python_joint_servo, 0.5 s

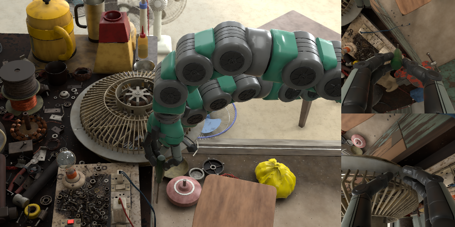R joints -24 30 -10 -4 -16 31 -35, 789 249 81, 35 -5 -94, 25 97 4, 17, tips 0 -18 145, 12 17 146, -12 17 147. L joints 14 16 3 8 -6 32 -40, 713 444 273, 5 5 -100, -93 35 -3, 12, tips 0 14 145, 12 -15 146, -12 -13 146. Camera 435 1195 1163, 24 -70 -67, -94 -35 3
right.servo_j([-0.410, 0.518, -0.170, -0.067, -0.272, 0.541, -0.605])
right.gripper.move(0.017)
right.move_thumb(0.000, -0.018, 0.145)
right.move_index(0.012, 0.017, 0.146)
right.move_middle(-0.012, 0.017, 0.147)
left.servo_j([0.236, 0.278, 0.054, 0.144, -0.100, 0.553, -0.692])
left.gripper.move(0.012)
left.move_thumb(0.000, 0.014, 0.145)
left.move_index(0.012, -0.015, 0.146)
left.move_middle(-0.012, -0.013, 0.146)

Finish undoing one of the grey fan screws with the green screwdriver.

right.servo_j([-0.407, 0.519, -0.172, -0.065, -0.273, 0.537, -0.601])
right.move_index(0.012, 0.017, 0.147)
left.gripper.move(0.000)
left.move_thumb(0.000, -0.004, 0.137)
left.move_index(0.012, 0.002, 0.139)
left.move_middle(-0.012, 0.000, 0.141)
